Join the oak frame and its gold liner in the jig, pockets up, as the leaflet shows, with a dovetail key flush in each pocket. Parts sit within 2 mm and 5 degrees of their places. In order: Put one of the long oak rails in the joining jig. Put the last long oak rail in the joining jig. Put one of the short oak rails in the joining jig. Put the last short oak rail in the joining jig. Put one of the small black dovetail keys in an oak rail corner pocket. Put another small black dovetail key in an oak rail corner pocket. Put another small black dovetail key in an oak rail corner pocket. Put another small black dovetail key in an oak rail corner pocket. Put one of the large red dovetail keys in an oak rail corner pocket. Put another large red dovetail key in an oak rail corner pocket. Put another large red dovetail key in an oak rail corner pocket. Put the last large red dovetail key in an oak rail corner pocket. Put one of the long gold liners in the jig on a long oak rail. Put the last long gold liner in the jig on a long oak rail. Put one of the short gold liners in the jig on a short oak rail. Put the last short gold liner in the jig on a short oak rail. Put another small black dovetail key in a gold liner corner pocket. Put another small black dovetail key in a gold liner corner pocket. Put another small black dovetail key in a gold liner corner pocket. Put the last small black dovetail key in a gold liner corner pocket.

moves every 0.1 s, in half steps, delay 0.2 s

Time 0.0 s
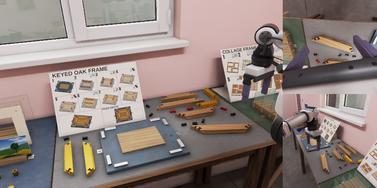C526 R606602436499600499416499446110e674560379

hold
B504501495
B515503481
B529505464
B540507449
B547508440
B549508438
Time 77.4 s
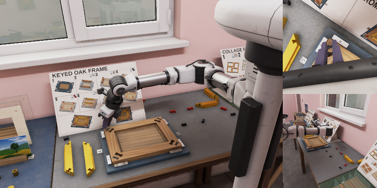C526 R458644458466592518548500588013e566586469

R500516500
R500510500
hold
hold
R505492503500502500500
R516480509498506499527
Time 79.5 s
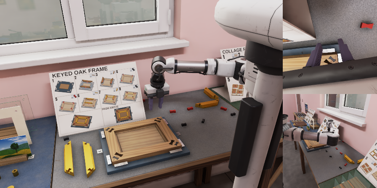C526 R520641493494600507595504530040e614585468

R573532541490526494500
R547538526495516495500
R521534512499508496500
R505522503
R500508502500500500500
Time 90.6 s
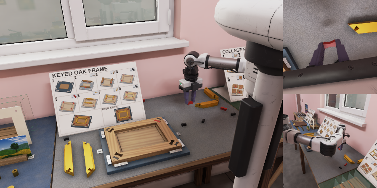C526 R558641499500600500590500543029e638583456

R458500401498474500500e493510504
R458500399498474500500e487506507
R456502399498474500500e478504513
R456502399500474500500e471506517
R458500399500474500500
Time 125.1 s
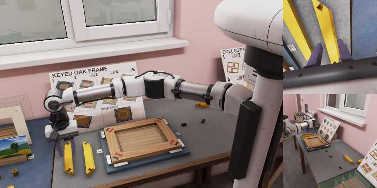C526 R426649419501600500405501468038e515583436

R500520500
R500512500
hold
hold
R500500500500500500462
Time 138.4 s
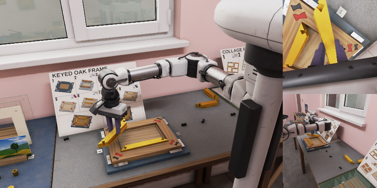C526 R473637439501600500414501551025e560577468

R545500533500538500500
R545500533500536498500
R542500531500536498500
R542502529500536500500e547504508
R541506527500534500500e545508506
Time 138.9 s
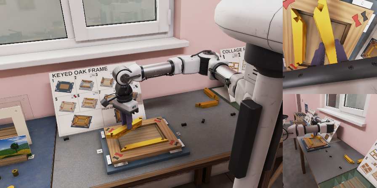C526 R485637447501600500437501577025e573577471

R537512526500532500500e540512505
R525520519500522500500
R515526511500512500500
R507520504
hold
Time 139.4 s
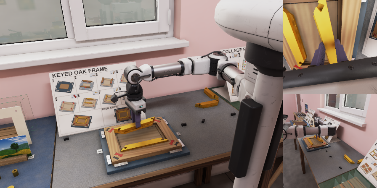C526 R493641453501600499457501590025e582580472

hold
hold
R500504500
R500510500500502498500
R499514502
R497514503500504500500
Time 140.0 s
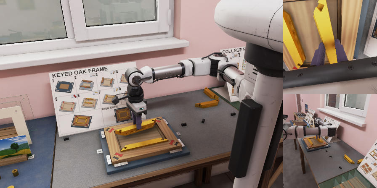C526 R493642453501600499457501590025e582580472

R497510507500510500500
R496508511500514500500
R495504513500514500500
R493502512500514500500
R494502510500510500500
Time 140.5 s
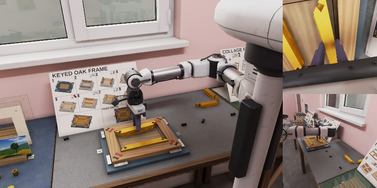C526 R493645455501600499465501594025e581582472

R497502507500506500500
R499504506
hold
hold
hold
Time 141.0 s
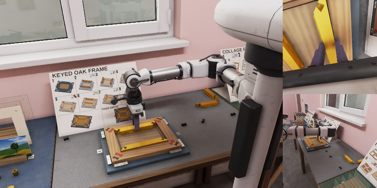C526 R492646457502600499471502596025e581582472

R500502500500500500511
hold
hold
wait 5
R503484503500502500500
R508470508500504500521
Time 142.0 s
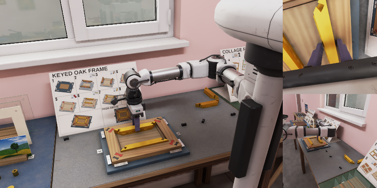C526 R492646457501600499471501596036e581582472

R531466526502514501500
R554470547503524503500
R570480562503530503500
R575492565501534504500
R577500568503536503500
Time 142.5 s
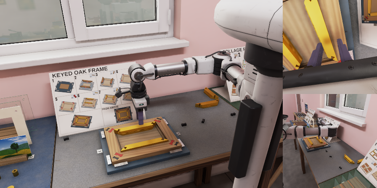C526 R500639465500600500484500599038e593578472

R583500573503536503500
R585500575503536503500e584508483
R585500573503536503500
R583502573503538503500
R583500575503538503500
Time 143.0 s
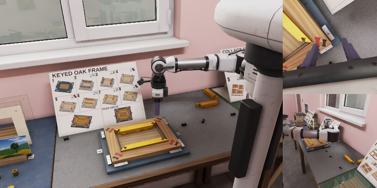C526 R521639484496600503517497598057e616579467

R583500573503536505500
R585500573503536505500
R585500575503538503500
R583500575503538503500
R583500573503536503500
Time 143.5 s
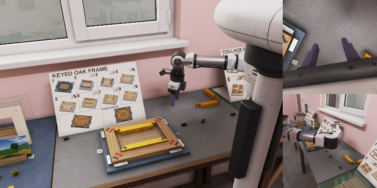C526 R544639503494600507550497586057e632580460

R585500573503536503500
R585500573505538503500
R583498573505538505500e520508487
R583498575503536505500e516512488
R585500575503536503500
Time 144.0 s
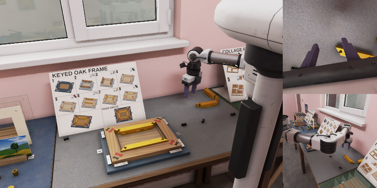C526 R567639523494599512577497563057e639580456

R583502573505536503500
R579506568503536503500
R575516565503532503500
R563530557503528503500
R542538538502518501500
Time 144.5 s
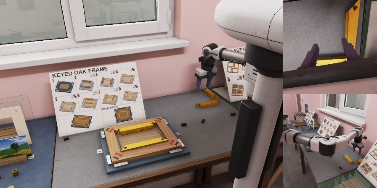C526 R589640543495599516594499534057e639582456

R518534516502508500500
R503520505502502500500
hold
hold
hold
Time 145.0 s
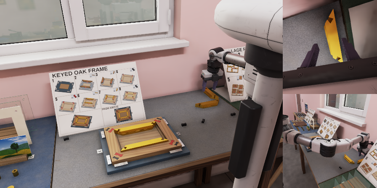C526 R597647549496598518597500523057e638586456

hold
R500510498
R498520499502500500500
R498524500
R500520500
R500512500
hold
